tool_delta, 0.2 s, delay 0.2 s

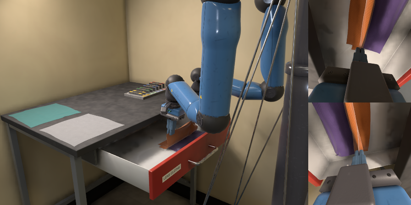R 183 464 1221, -8 99 7, -77 -11 63, 2. L 62 464 1072, -8 99 7, 77 11 -63, 2. Base. Camera 1210, -1 29 96, 100 3 0

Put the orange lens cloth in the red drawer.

R500475522505500500498 L500525522495500500501 B500500500
